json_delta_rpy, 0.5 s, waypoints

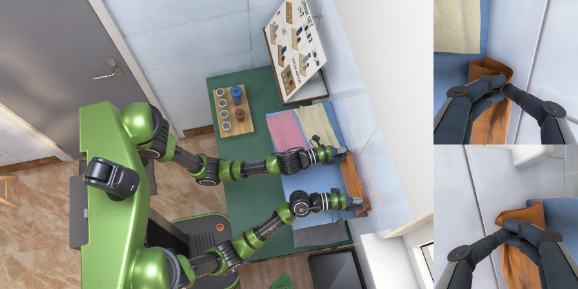R 756 -65 440, 79 -9 -60, -60 7 -80, 0, tips 0 -3 141, 12 6 145, -12 6 144. L 757 132 439, 80 6 -60, 60 5 80, 0, tips 0 4 141, 12 -8 144, -12 -7 144. Base. Camera 366 -329 1825, -6 40 -91, 98 -16 -13

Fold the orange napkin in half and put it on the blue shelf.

{"right": {"position": {"x": -23.4, "y": -0.6, "z": -28.6}, "rotation": {"roll": 0.2, "pitch": 1.7, "yaw": 0.0}, "thumb": {"thumb_x": 0.0, "thumb_y": 15.4, "thumb_z": -8.9}, "index": {"index_x": 0.0, "index_y": -15.0, "index_z": -7.4}, "middle": {"middle_x": 0.0, "middle_y": -14.4, "middle_z": -7.3}}, "left": {"position": {"x": -23.8, "y": -0.1, "z": -28.6}, "rotation": {"roll": 0.1, "pitch": 1.4, "yaw": 0.0}, "thumb": {"thumb_x": 0.0, "thumb_y": -14.6, "thumb_z": -8.2}, "index": {"index_x": 0.0, "index_y": 13.4, "index_z": -6.6}, "middle": {"middle_x": 0.0, "middle_y": 14.1, "middle_z": -7.0}}, "base": {"forward": 0.0, "left": -0.1, "turn_left": 0.0}}
